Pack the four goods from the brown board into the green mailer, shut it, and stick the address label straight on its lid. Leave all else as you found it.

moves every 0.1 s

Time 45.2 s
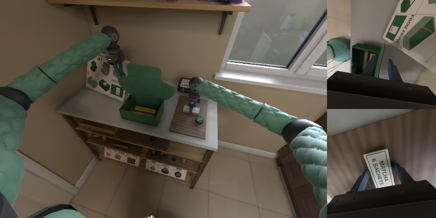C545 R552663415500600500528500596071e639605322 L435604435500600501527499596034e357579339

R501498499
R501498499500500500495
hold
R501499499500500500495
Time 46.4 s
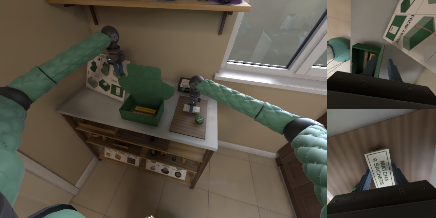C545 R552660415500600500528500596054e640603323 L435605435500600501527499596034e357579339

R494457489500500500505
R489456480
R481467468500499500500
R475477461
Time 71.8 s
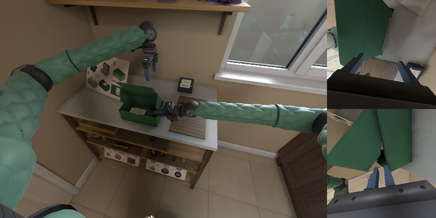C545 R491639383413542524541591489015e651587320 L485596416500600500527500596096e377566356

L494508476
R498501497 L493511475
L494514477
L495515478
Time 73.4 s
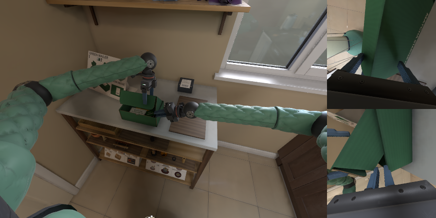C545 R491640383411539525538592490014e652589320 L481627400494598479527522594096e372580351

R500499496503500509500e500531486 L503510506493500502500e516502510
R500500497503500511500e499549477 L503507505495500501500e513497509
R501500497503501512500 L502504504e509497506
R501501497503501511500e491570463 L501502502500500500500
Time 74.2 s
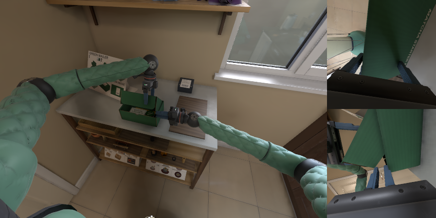C545 R492639383404507527507600498014e647631295 L481630402493597475527526593097e375578354

L499506496509500497500
R500502498500501501500 L499507495512500497500
L499509495513500496500
L499510495514500496500
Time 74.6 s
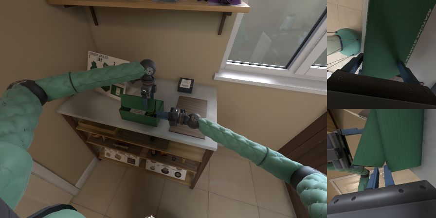C545 R492639383404505527505600499015e645638290 L481634400498600492527509596096e369578350

L499511496514500496500
L499511496514500496500
L499511497513500496500
L499510496509500498500
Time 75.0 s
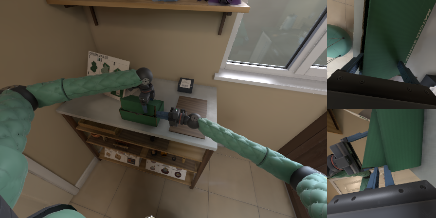C545 R492639383404505528505600499015e645638290 L480639399503599512527488596097e363581345

L499507495501500500500
L499506494494500502500
L499506493491501503500
L499506493490501503500
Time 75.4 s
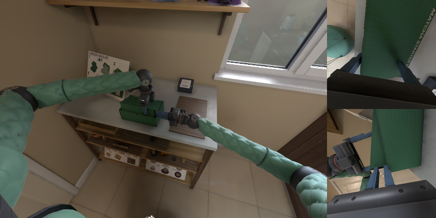C545 R492639383404505528504600499015e645638290 L480640398502600507528493596098e362582344

L499506493489500503500
L499507493489500503500
L499507494490500504500
L499507495491500503500
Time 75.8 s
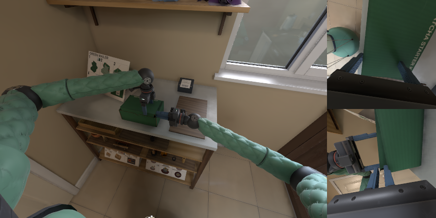C545 R492639383404505527504600499014e645638290 L480641397499600497527503596098e365582346

L499507496492500503500
L499508497492501503500
L499508497
L500507497494500502500
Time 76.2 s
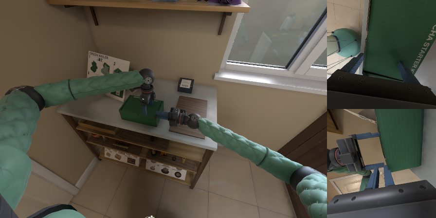C545 R492639383404504527504600499014e645638290 L479643396497600492528509596096e366583347

R500501499
hold
hold
R505492499500500499533 L497492498e503494504
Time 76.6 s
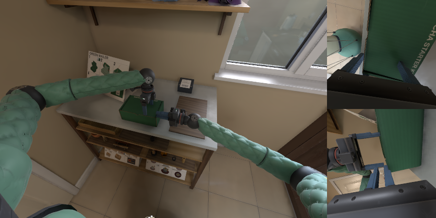C545 R492639383404505527505600499015e645638290 L479643396497599490527510596096e367583347

R510485500501500498500 L492482501
R513487506506498489500e512475516 L478476511500500500500
R513495512511496480500e509468524 L464476520502500499500
R514499518514495475500e508460530 L454478524503500499500
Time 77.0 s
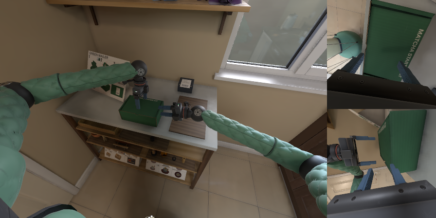C545 R498636387406521525524596511048e650627296 L467633402497600491527509596096e360577344

R514503519514495474500 L454480524503500499500
R515503520513496475500 L455480525503500499500
R516503521513496475500 L455480525504500499500
R517503521514495475500 L456480524504500500500
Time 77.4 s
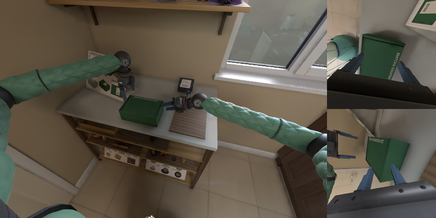C545 R505638396417549527556576532048e654608308 L447626413499600496527504596096e351571335

R517503522514495474500 L456480524503500500500
R517502522514496474500 L462483521503500500500e491490493
R518502522514496474500e490469525 L470486516503500500500e495493496
R519502522514496474500 L481490509502500500500
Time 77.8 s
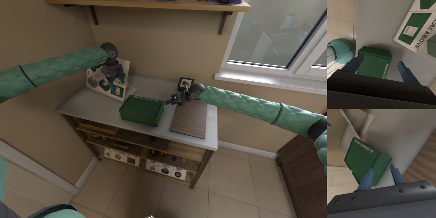C545 R512639407439571535576541550048e652594317 L432619422500600500528500596096e345567330

R519500522513496475500 L492495504
R518501522513495475500 L498497501
R518500522514495475500
R519499522514496474500e484478520
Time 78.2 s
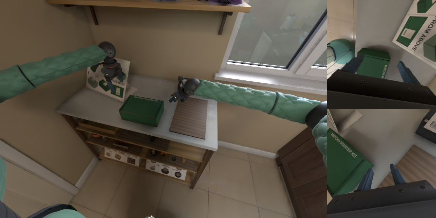C545 R520640417465581548580498560048e648583325 L430619423500600500528500596096e344567329

R518498522514496475500e482479520
R517498522514496475500e481482519
R517498522513496475500
R517498522514496475500
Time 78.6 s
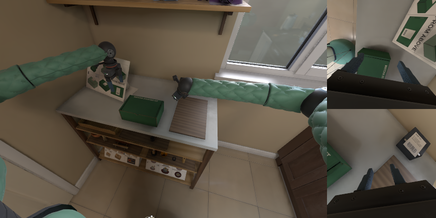C545 R528640428492577564567457560048e642574332 L430619422500600500528500596096e344567329

R518497523514496474500
R518496522514496475500
R517496522514496475500e479489515
R517496522514495475500e478490515
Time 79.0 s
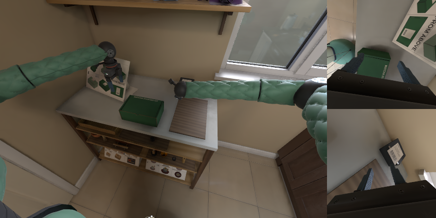C545 R535638439514560579540424551048e636568337 L430619422500600500528500596096e344567329

R515496522514495475500e478492514
R515498524513496477500e478497513
R514500526510497481500e478501512
R512505525506498489500e482506509
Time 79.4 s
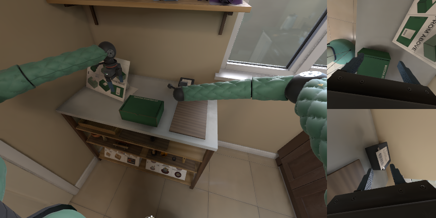C545 R541639450524540588511408538048e629565342 L431619422500600500528500596096e344567329

R510506522e485508507
R506505514
R503502506
R502500501
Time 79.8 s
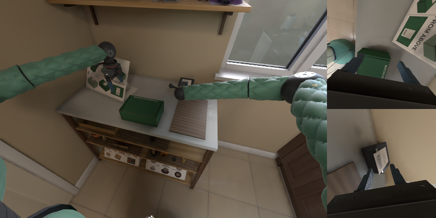C545 R543641456524539589510408537048e626566343 L431619422500600500528500596096e344566329

R501499499
hold
hold
R503503507
R505506514
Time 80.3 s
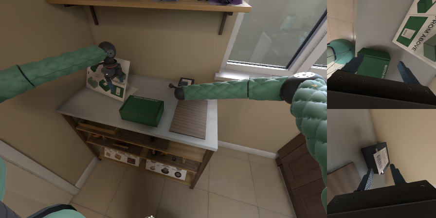C545 R544642457524539589510408537048e626567343 L431619422500600500528500596096e344567329

R505506515
R504505512
R504504511e486506506
R504503510
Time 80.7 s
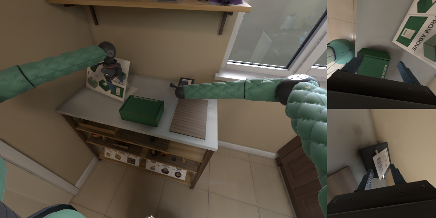C545 R545645464524539589510408537048e623568344 L431619422500600500528500596096e344566329

hold
R502499500
R501498499
hold
R501498499500500500460 L501498499500500500460
R501498499500500500460 L501498499500500500460
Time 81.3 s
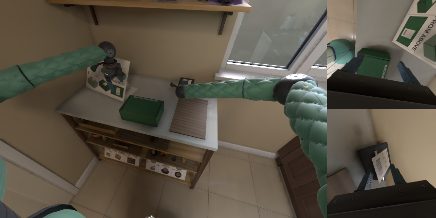C545 R546645465524539589510408537048e622569344 L431619422500600500528500596096e344566329

R501498499500500500460 L501498499500500500460
R501499499500500500460
L501498498500500500460
R500498498 L501498498500500500472
